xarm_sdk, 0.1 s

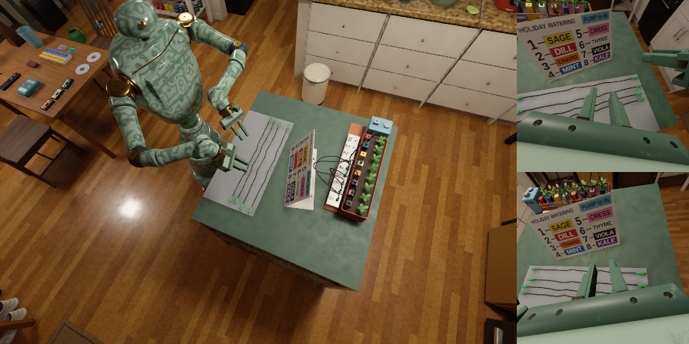R 652 -223 1148, 66 26 -71, 36 -93 -1, 22. L 562 -92 1152, 68 -20 -70, -28 -96 0, 23. Base. Camera 1014 -552 2093, -28 32 -90, 85 51 -9
right.set_servo_cartesian([651.5, -222.6, 1148.5, -179.2, -45.1, 20.3])
right.set_gripper_position(174)
left.set_servo_cartesian([561.9, -92.2, 1152.1, 179.8, -45.3, -16.0])
left.set_gripper_position(174)
base.move(0.0, 0.0, 0.0)

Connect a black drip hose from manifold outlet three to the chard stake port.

right.set_servo_cartesian([651.2, -221.2, 1149.0, -179.3, -45.1, 20.4])
left.set_servo_cartesian([561.7, -90.8, 1152.4, 179.8, -45.4, -15.9])
base.move(9.9, -46.7, 2.4)
